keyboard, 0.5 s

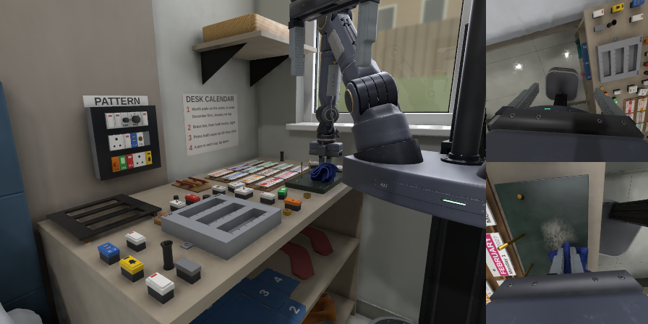R 303 270 985, 0 100 0, 78 0 -62, 11. L 125 -54 419, 0 100 0, -54 0 84, 110. Base. Camera 1093, -1 21 98, 100 3 0

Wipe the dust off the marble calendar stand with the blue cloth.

R> a4 r23 w1 i3 q3 l1 x5 L> a1 w1
